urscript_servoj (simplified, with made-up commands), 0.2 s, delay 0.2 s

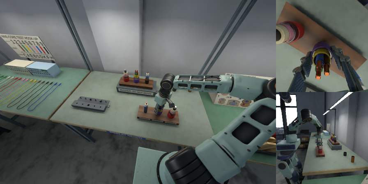R joints 55 66 85 130 -75 71 22, 386 57 951, 1 0 -100, -76 65 -1, 53. Torso joints 418. Base. Head 10 48. Camera -2 149 1553, 66 12 -74, 17 -98 0
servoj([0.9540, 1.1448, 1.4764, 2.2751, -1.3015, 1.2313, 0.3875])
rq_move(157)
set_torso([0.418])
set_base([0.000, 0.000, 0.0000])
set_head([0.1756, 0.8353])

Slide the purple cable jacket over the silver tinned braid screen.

servoj([0.9315, 1.1773, 1.4098, 2.2819, -1.3702, 1.1978, 0.4133])
rq_move(129)
set_head([0.1783, 0.8343])
